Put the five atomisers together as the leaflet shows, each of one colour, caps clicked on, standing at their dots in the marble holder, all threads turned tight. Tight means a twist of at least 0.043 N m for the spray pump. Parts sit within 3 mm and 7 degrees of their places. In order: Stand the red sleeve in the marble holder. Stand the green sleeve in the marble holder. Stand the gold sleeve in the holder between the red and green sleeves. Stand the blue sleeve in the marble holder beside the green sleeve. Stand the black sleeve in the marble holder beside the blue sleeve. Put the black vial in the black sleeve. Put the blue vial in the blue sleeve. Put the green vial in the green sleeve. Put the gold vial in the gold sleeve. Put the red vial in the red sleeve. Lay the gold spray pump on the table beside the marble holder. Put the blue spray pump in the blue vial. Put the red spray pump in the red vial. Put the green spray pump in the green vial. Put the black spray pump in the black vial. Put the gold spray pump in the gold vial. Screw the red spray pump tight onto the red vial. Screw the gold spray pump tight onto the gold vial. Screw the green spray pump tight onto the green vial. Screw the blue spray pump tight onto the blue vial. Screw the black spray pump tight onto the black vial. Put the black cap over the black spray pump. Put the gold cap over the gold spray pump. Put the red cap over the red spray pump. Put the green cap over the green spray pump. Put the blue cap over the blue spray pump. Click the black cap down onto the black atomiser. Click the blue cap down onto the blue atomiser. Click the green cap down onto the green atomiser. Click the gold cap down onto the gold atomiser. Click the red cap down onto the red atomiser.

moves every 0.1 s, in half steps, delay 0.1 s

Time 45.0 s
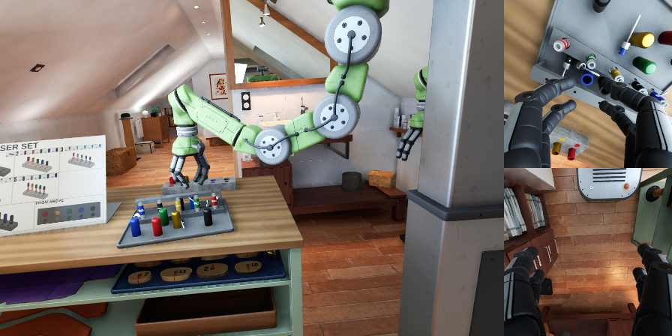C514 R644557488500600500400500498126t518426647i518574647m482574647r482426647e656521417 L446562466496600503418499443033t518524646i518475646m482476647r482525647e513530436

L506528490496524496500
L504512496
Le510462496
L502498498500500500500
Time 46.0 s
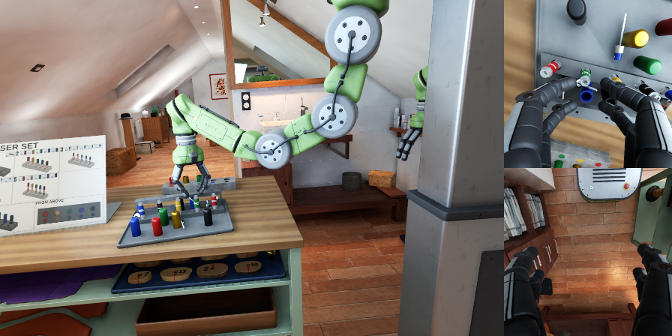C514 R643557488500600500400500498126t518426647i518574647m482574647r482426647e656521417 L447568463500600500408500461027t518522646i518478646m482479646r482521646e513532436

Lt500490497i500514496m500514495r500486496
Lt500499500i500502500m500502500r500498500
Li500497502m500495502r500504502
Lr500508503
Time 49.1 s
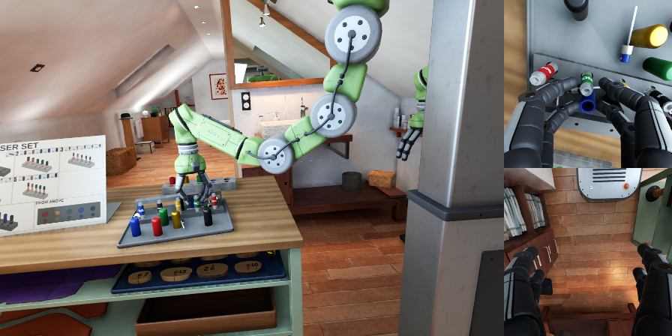C514 R643557488500600500400500498126t518426647i518574647m482574647r482426647e656521417 L447575464500600500408500461026t518521646i518479646m482482647r482518648e515536435

hold
L502482498
L502460498
L502440500
L504430502500498500500
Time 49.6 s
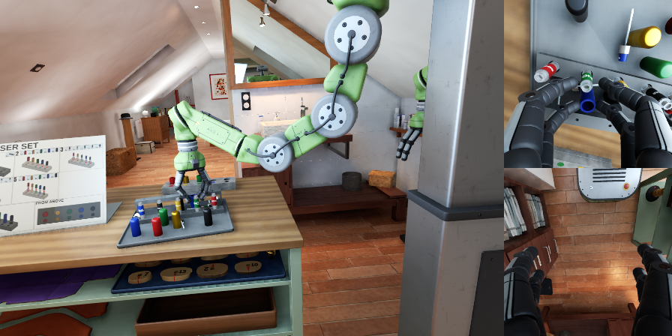C514 R643557488500600500400500498126t518426647i518574647m482574647r482426647e656521417 L447571464500600500408500461026t518521646i518479646m482482647r482518648e514534436

L511426522500496500500
L517434550500494498500
L528456581500492498500
L535480605502490500500
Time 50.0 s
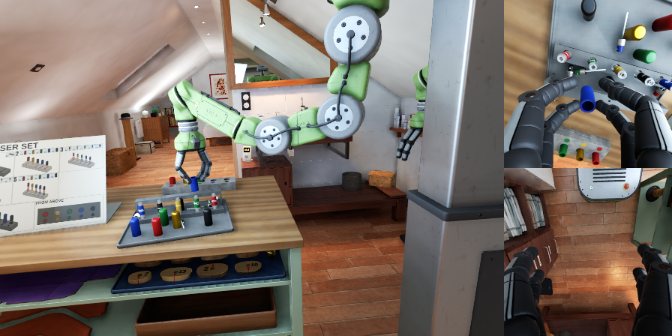C514 R644557488500600500400500498126t518426647i518574647m482574647r482426647e656521417 L449557469500600500409500458026t518521646i518479646m482482647r482518648e514522438

L537496615502488500500
L539502617500488500500
L539502619500488502500
L537502615502486502500
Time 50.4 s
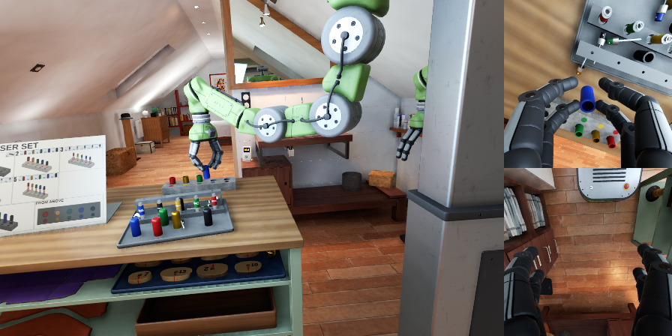C514 R643557488500600500400500498126t518426647i518574647m482574647r482426647e656521417 L458555497501600499413500450026t518521646i518479646m482482647r482518648e515516454

L525502609504488500500
L507502600504490500500
L478502583502490500500
L456506559502492502500
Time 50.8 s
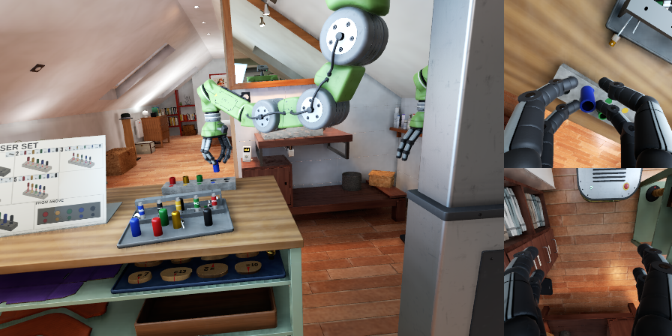C514 R644557488500600500400500498126t518426647i518574647m482574647r482426647e656521417 L462556518501600499418500443026t518521646i518479646m482482647r482518648e513511464

L451518537502494502500
L458532519504494502500
L476538507
L490536500
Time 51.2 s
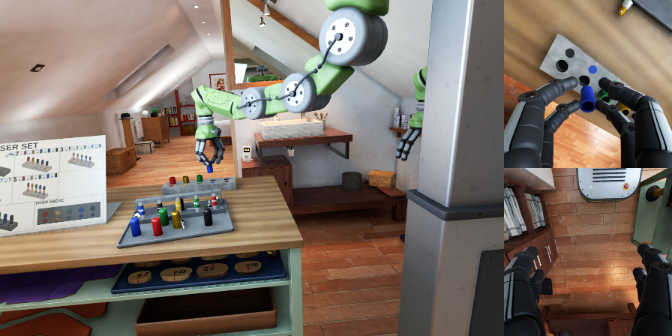C514 R643557488500600500400500498126t518426647i518574647m482574647r482426647e656521417 L453560528501600499421501439026t518521646i518479646m482482647r482518648e505503472

L498522496
hold
Le498466502
Le498462504
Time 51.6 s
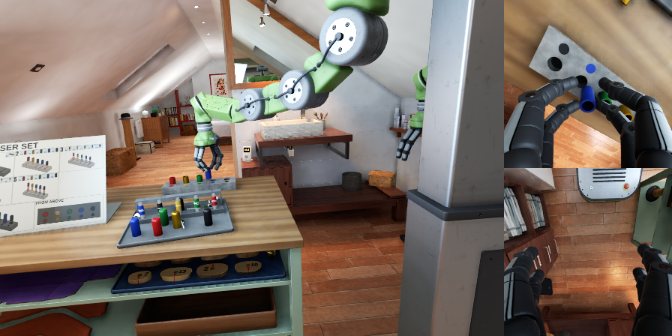C514 R644557488500600500400500498126t518426647i518574647m482574647r482426647e656521417 L451566529500600500421501438026t518521646i518479646m482482647r482518648e505504472

hold
hold
L502496498
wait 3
L524500493496498504500
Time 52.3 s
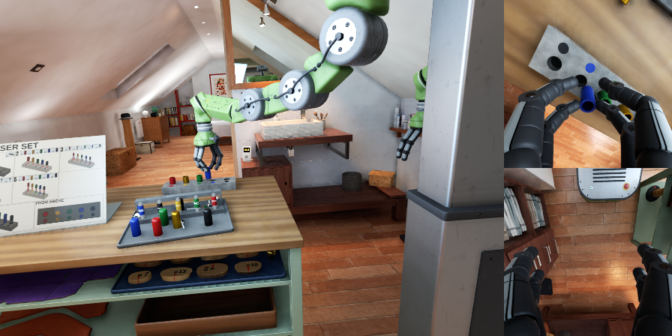C514 R643557488500600500400500498126t518426647i518574647m482574647r482426647e656521417 L451566529500600501421501438026t518521646i518479646m482482647r482518648e505504472

L542502491492498506500
L536504493494500504500
L514502498
L504508498
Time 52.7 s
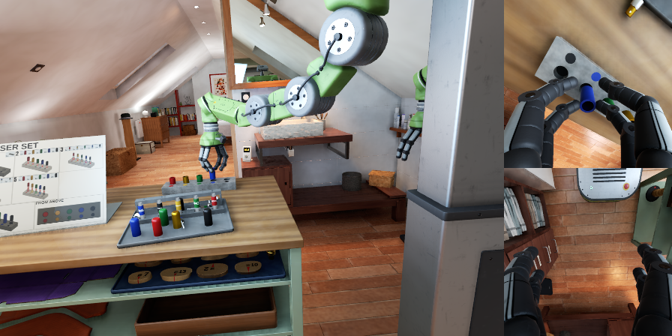C514 R644557488500600500400500498126t518426647i518574647m482574647r482426647e656521417 L457566528497600497422496438026t518521646i518479646m482482647r482518648e509509471

L500512498
L500518498
L502520498
L504516498
